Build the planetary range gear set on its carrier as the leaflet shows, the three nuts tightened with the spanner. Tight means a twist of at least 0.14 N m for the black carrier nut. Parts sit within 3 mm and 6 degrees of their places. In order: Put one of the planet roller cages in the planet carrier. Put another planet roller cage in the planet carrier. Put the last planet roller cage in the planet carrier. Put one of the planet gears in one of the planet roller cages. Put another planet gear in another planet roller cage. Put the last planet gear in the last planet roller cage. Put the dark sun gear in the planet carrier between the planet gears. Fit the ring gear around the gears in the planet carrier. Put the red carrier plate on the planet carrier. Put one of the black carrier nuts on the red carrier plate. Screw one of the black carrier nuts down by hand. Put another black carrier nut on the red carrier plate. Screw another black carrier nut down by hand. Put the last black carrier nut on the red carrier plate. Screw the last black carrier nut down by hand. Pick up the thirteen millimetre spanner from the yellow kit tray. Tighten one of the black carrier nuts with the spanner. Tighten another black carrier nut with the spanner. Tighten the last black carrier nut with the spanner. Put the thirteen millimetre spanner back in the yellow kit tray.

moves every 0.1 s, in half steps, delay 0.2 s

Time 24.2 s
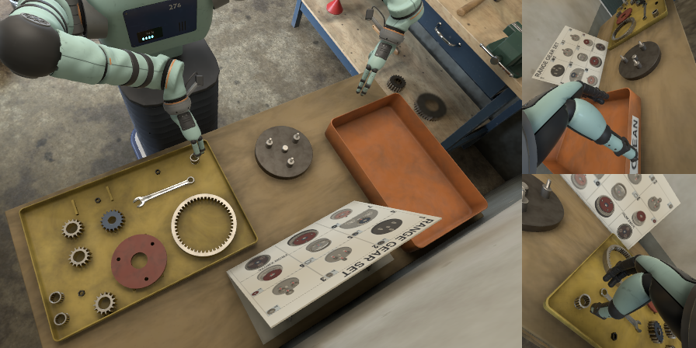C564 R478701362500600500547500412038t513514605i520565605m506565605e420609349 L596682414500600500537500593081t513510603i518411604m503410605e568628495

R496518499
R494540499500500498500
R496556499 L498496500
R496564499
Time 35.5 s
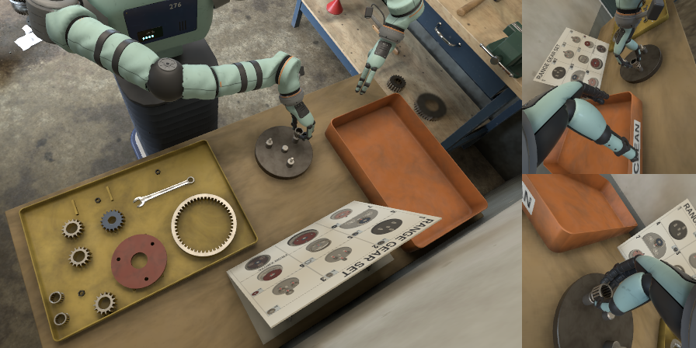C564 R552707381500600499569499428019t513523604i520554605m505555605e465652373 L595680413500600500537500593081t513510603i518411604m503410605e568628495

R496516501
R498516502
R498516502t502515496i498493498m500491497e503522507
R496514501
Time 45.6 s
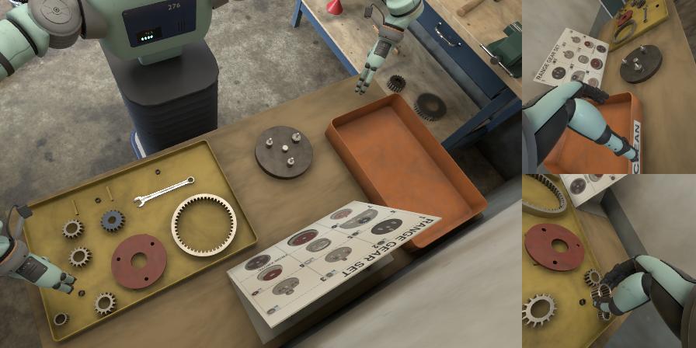C564 R423696277499600499583500445019t513522605i520554605m506553606e358645346 L594680413500600500537500593081t513510603i518411604m503410605e568628495

R599498570500504498500
R599496570500504498500
R599496570500506498500
R597498567500506500500
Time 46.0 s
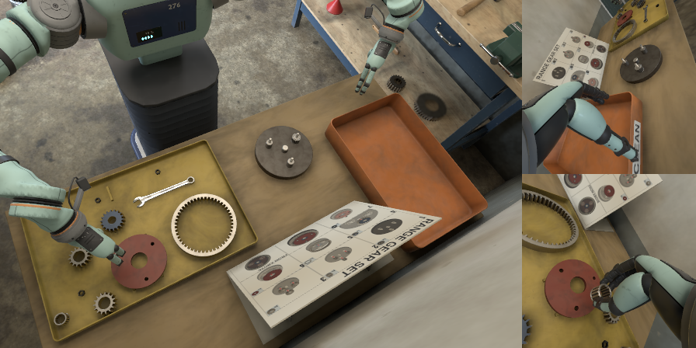C564 R446696292500600500581500441018t513522605i520554605m505553606e365644342 L594680413500600500537500593081t513510603i518411604m503410605e568628495

R597498567500506500500
R599496568
R597498569500504498500
R595498569500506498500e590498484
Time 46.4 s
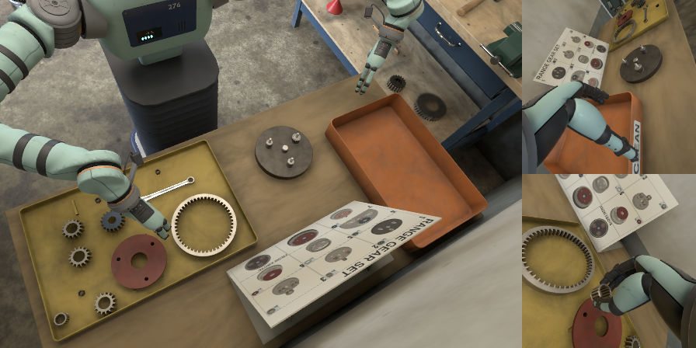C564 R468696307500600500579500438018t513522605i520554605m505553606e380645337 L594680413500600500537500593081t513510603i518411604m503410605e568628495

R597498569500506498500
R597498567500506500500
R597498567500506500500
R597500569500504498500
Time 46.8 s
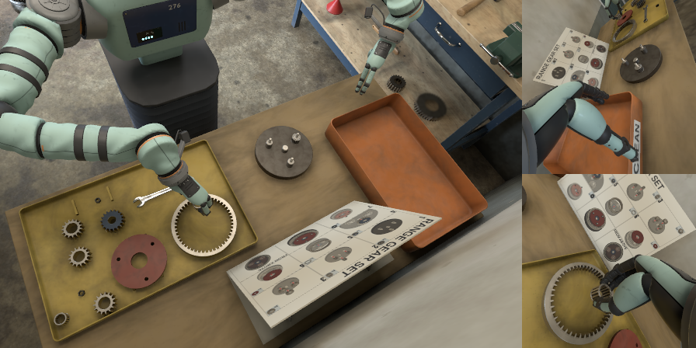C564 R490696322500600500576500435018t513522605i520554605m505553606e401645335 L594680413500600500537500593081t513510603i518411604m503410605e568628495

R595500569500504498500
R596498567498506498500
R596498567498506498500
R596500567500504500500
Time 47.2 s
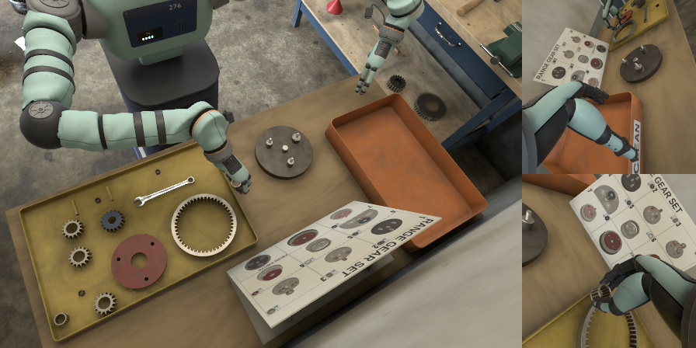C564 R513697337500600500573501432018t513522605i520554605m505553606e425645339 L595680413500600500537500593081t513510603i518411604m503410605e568628495

R594500566500504500500
R588498563498506498500
R576500554
R560502542498502498500t500517495
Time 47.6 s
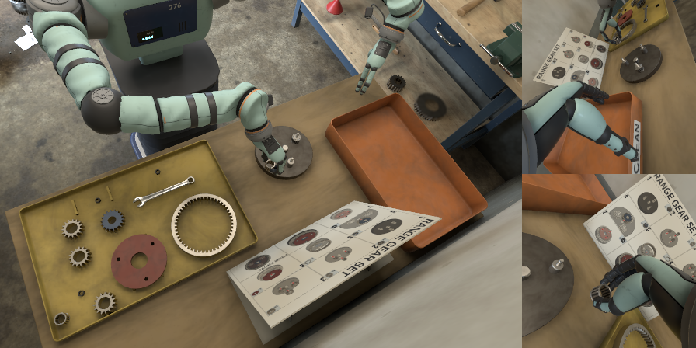C564 R534697352499600500570501429018t513522605i520554605m505553606e447646352 L595680413500600500537500593081t513510603i518411604m503410605e567628495

R535510524500502498500
R514516511
R502512502
hold
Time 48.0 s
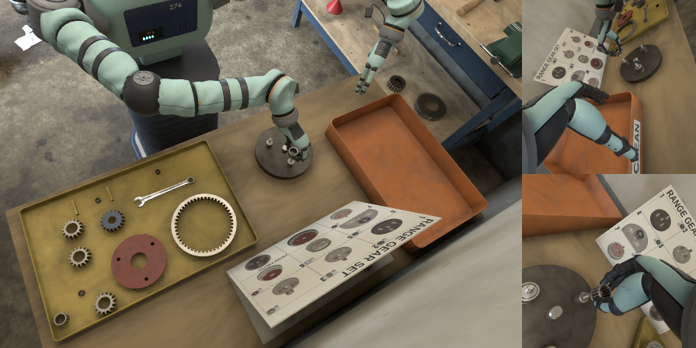C564 R546700360499600500569501427018t513522605i520554605m505553606e457649361 L595680413500600500537500593081t513510603i518411604m503410605e567628495

R496498499498500498500
hold
hold
hold
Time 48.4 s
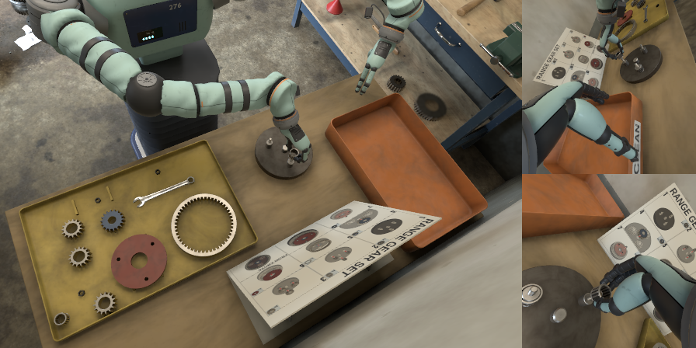C564 R546701360500600500569500427018t513522605i520554605m505553606e456649361 L594680413500600500537500593081t513510603i518411604m503410605e567628495

hold
R494496499
hold
hold
R496496501
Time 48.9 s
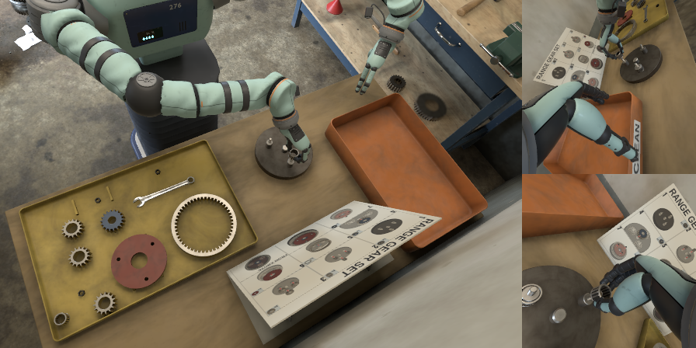C564 R546701360500600500569499427018t513522605i520554605m505553606e456649361 L595680413500600500537500593081t513510603i518411604m503410605e568628495

Rt500517495m500490495
hold
R498502500500500502500e506498508
R500510500495500503500
R500518500
